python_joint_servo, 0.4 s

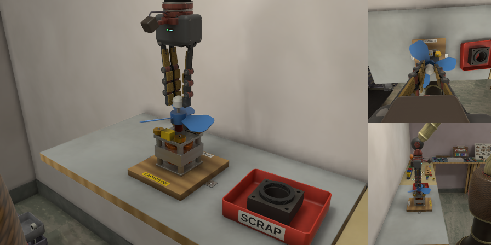R joints -17 18 35 87 0 40 3, 583 166 193, 0 0 -100, 23 -97 0, 26. Torso joints 313. Camera 171 -415 422, 54 75 -38, 80 -59 -1
arm.servo_j([-0.290, 0.306, 0.612, 1.516, -0.002, 0.700, 0.057])
arm.gripper.move(0.026)
torso.move(0.313)

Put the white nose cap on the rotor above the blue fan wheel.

arm.servo_j([-0.290, 0.312, 0.615, 1.515, -0.002, 0.692, 0.057])
arm.gripper.move(0.000)
